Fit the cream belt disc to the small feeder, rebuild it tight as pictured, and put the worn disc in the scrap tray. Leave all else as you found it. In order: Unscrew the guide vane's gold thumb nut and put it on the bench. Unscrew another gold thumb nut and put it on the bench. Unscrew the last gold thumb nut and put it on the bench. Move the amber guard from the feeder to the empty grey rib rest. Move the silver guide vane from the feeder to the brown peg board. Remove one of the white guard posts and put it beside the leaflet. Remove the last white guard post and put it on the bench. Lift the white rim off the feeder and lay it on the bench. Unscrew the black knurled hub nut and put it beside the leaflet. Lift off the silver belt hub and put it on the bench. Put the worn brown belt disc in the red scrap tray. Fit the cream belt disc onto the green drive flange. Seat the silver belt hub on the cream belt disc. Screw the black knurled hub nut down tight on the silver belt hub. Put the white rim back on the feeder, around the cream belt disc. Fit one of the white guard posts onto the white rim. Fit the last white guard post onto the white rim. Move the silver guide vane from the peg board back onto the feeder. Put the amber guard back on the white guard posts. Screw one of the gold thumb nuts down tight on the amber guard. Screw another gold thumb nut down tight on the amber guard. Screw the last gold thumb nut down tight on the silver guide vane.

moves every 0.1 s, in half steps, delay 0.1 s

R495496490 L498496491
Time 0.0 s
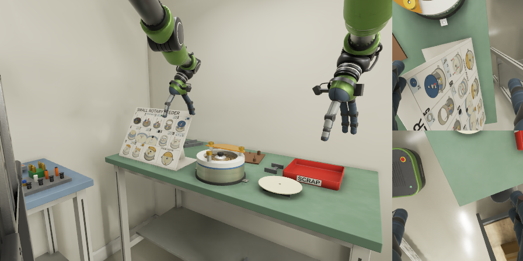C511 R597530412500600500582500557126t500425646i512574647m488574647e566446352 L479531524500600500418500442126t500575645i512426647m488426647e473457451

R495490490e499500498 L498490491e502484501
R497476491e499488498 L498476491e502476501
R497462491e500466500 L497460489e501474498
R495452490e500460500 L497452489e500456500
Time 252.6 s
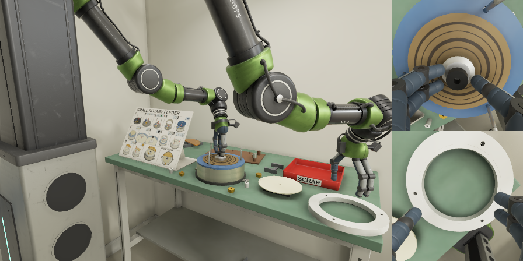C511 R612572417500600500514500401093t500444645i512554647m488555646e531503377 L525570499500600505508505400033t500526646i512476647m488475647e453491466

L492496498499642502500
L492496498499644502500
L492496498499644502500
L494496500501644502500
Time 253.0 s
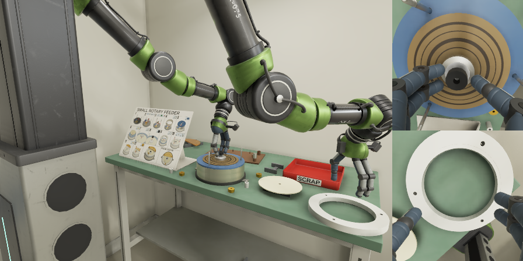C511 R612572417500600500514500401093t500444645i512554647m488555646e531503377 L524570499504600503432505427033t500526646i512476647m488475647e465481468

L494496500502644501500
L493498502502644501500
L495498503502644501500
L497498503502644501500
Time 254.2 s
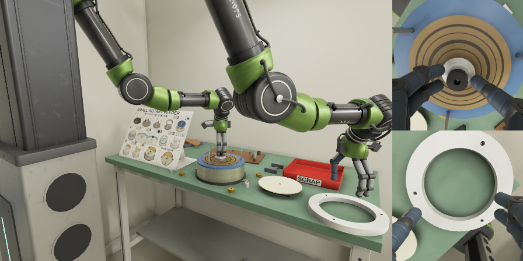C511 R612572417500600500514500401093t500444645i512554647m488555646e531503377 L524569499498600494510506599033t500526646i512476647m488475647e445501450

L501496502501596496500
L501496502502552494500
hold
hold
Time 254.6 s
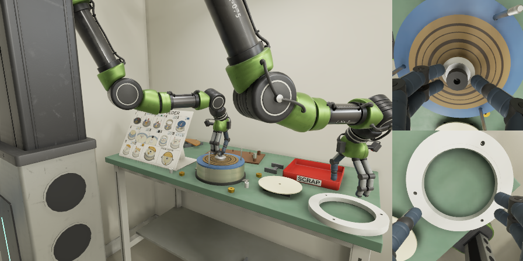C511 R612572417500600500514500401093t500444645i512554647m488555646e532503377 L525569499496600497566505575033t500526646i512476647m488475647e438504449

hold
hold
L496500499500498500500t500494500i500505500m500506500
L496500499500496500500
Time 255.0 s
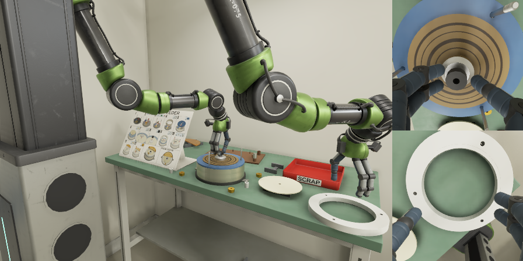C511 R612572417500600500514500401093t500444645i512554647m488555646e532503377 L525569499497600497568504574033t500525646i512476647m488475647e437505449

Lt500494500i500505500m500506500
L498498499500496500500t500494500i500505500m500507499
L499498498500494500500t500499499i500505500m500506499
L499498498500490500500t500500499i500505500m500501499
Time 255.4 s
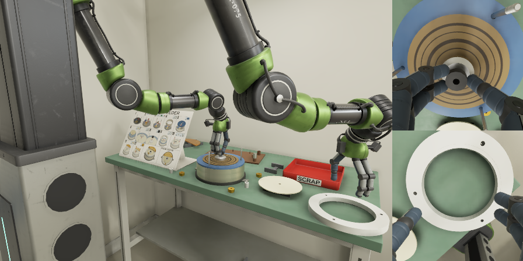C511 R612572417500600500514500401093t500444645i512554647m488555646e532503377 L525569499497600497566504575021t500519646i512482647m488481647e437505449

L496498499500472500500t500497499i500501500m500502499
L496498501500448500500t500492498i500502499m500505499
L496500501500412500500t500488497i500505498m500508498
L496500501500382500500t500487495i500507497m500510496
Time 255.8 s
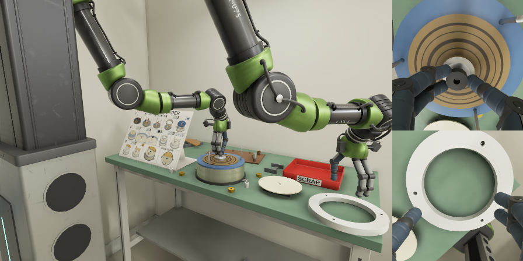C511 R612572417500600500514500401093t500444645i512554647m488555646e532503377 L525569499498600496550505586019t500519646i512484647m488482647e439504449

L494498498500364500500t500488496
L494498498502356501500m500510497
L494498498502352501500
L494498498501352502500
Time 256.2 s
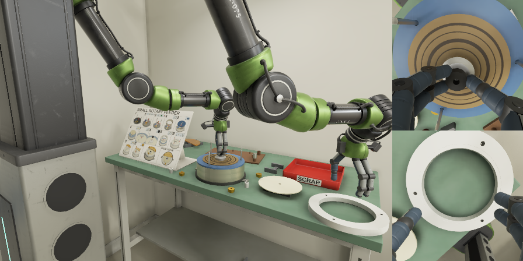C511 R612572417500600500514500401093t500444645i512554647m488555646e532503377 L524569499502600495476505597018t500518645i512484646m488482647e447500451

L494498498499352502500
L495498496499352502500
L495498496499352502500
L497498497498352501500
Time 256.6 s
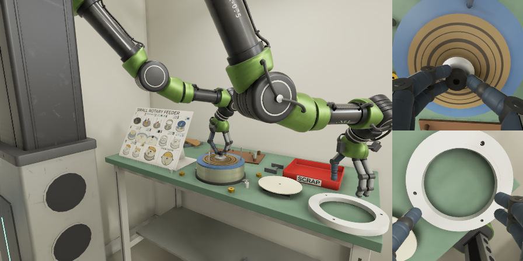C511 R612572417500600500514500401093t500444645i512554647m488555646e531503377 L524569499505600499411505546018t500518645i512484646m488482647e459490457

L497496497498352501500
L495496496498352501500
L495496496496352501500
L497498497496352499500
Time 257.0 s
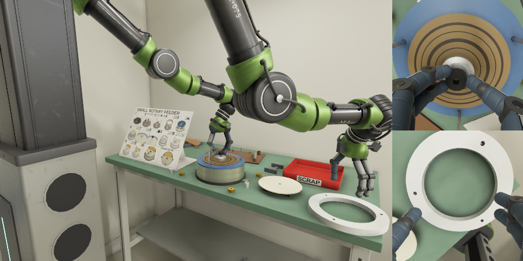C511 R612572417500600500514500401093t500444645i512554647m488555646e531503377 L524569499504600503407505463018t500518645i512484646m488482647e467480465

L497498497496352499500
L497498497499352498500
L497498497499352498500
L499498498499352498500
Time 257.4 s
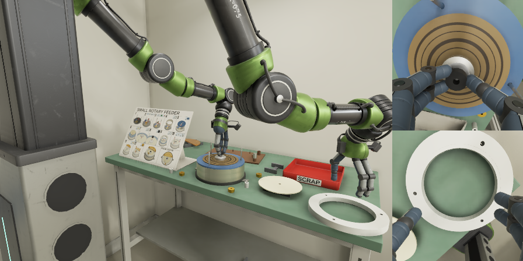C511 R612572417500600500514500401093t500444645i512554647m488555646e531503377 L525569498500600506466506406018t500518645i512484646m488482647e462483468

L499498498497352497500
L499498498497360495500
L499498498497398495500
hold
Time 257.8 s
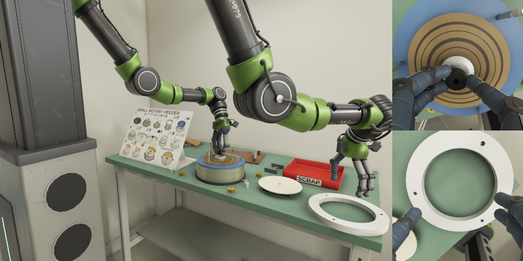C511 R612572417500600500514500401093t500444645i512554647m488555646e531503377 L525569498496600505546506411018t500518645i512484646m488482647e450494464

hold
hold
L498498499
hold
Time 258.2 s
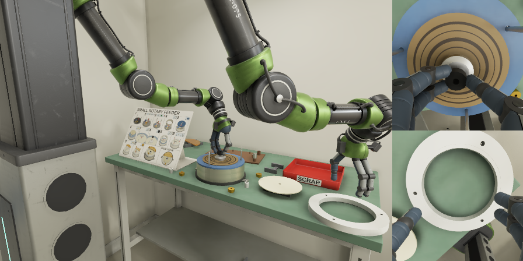C511 R612572417500600500514500401093t500444645i512554647m488555646e531503377 L525569498497600503559504419018t500518645i512484646m488482647e446497462

hold
L496494499
L496492499
hold
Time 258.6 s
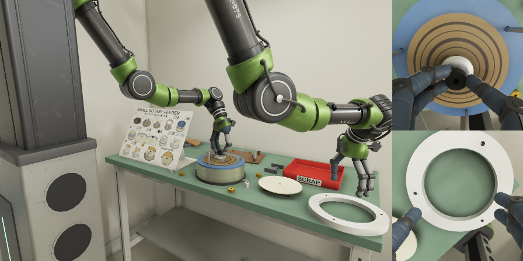C511 R612572417500600500514500401093t500444645i512554647m488555646e531503377 L525569498497600503559504419018t500518645i512484646m488482647e446497462

hold
hold
L496480499m500511496
L492462500500498500500
L471454506500490500500
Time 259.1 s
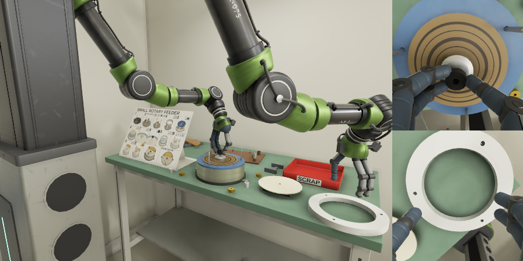C511 R612572417500600500514500401093t500444645i512554647m488555646e531503377 L525568498497600503559504419018t500518645i512484646m488482647e445498461

L443462514500478500500
L403480523500464500500
L371494532500452500500
L349502538499446502500
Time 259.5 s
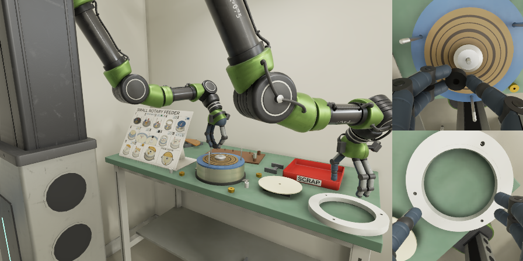C511 R612572417500600500514500401093t500444645i512554647m488555646e531503377 L518562500497600503567504426018t500518645i512484646m488482647e438502459

L340506540499442502500
L340506540499442502500
L340508540500440500500
L340508540500440500500
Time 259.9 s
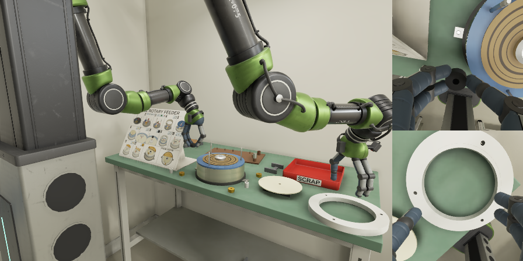C511 R612572417500600500514500401093t500444645i512554647m488555646e532503377 L492562507496600502587504451018t500518645i512484646m488482647e420509450

L342512538500442500500
L356526536499444502500
L374544531499448502500
L408566522499464502500
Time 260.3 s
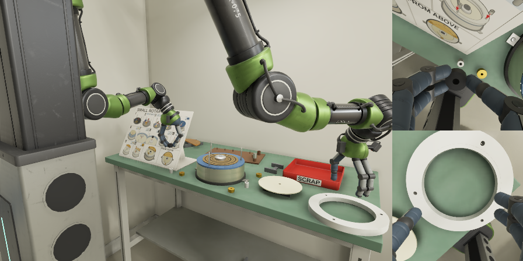C511 R612572417500600500514500401093t500444645i512554647m488555646e532503377 L466564513497600500599503483018t500518645i512484646m488482647e409512440

L442584514
L471594506
L489594503
L496586501502500501500
